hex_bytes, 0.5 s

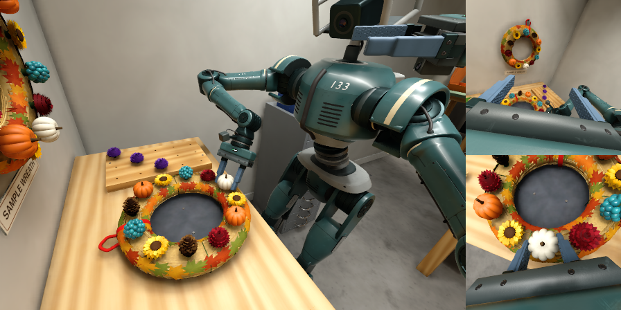R 0 420 529, -31 83 -47, -84 0 55, 51. L 199 3 355, -95 7 30, 29 -12 95, 110. Base. Camera 473, 3 51 86, 100 -5 0

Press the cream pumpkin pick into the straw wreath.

80D7FE7FB7F27FE7F76A1800800800800800800000800800800
